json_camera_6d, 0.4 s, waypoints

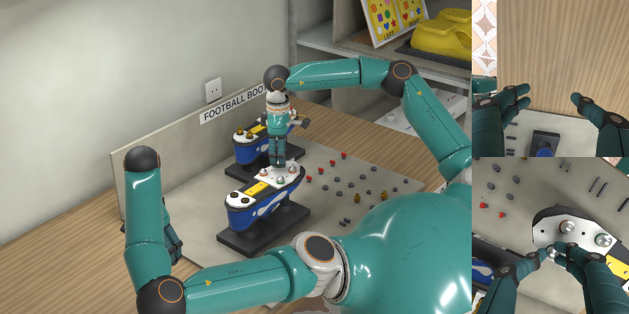R 117 7 1780, 6 86 50, -21 50 -84, 9, tips 0 -13 146, 12 13 146, -12 13 146. L -172 213 1441, 6 86 51, -81 -25 52, 62, tips 0 40 145, 12 -39 146, -12 -39 147. Base. Camera 1076, -5 -86 -50
{"right": {"position": [0.117, 0.007, 1.780], "rotation": [0.976, 0.058, -0.210, -0.210, 0.504, -0.838], "gripper": 0.009, "thumb": [0.000, -0.013, 0.146], "index": [0.012, 0.013, 0.146], "middle": [-0.012, 0.013, 0.146]}, "left": {"position": [-0.172, 0.213, 1.441], "rotation": [-0.577, 0.446, -0.684, -0.814, -0.254, 0.522], "gripper": 0.062, "thumb": [0.000, 0.040, 0.145], "index": [0.012, -0.039, 0.146], "middle": [-0.012, -0.039, 0.147]}, "base": [0.000, 0.000, 0.000]}

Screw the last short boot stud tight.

{"right": {"position": [0.118, 0.008, 1.777], "rotation": [0.484, 0.415, -0.771, -0.873, 0.286, -0.394], "gripper": 0.000, "thumb": [0.000, -0.004, 0.142], "index": [0.012, 0.007, 0.144], "middle": [-0.012, 0.008, 0.145]}, "left": {"position": [-0.172, 0.214, 1.441], "rotation": [-0.577, 0.446, -0.684, -0.814, -0.254, 0.522], "gripper": 0.063, "thumb": [0.000, 0.041, 0.145], "index": [0.012, -0.039, 0.146], "middle": [-0.012, -0.039, 0.147]}, "base": [0.000, 0.000, 0.000]}
